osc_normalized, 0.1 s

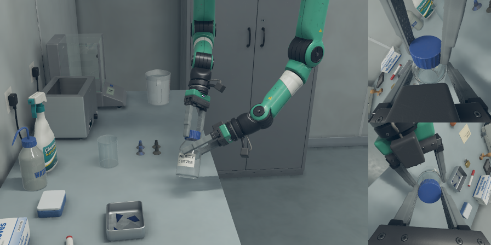R 276 -21 167, 54 28 -80, 84 -16 51, 46. L 306 -6 123, 60 -63 -48, -76 -26 -60, 69. Base. Camera 1210 727 718, -71 -59 -39, -64 76 1

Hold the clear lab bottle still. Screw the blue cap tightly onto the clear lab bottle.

[-0.002, -0.003, -0.004, -0.028, -0.016, 0.035, 0.11, 0.000, 0.000, -0.003, 0.003, 0.009, -0.006, -0.48, 0.000, 0.000, 0.000]
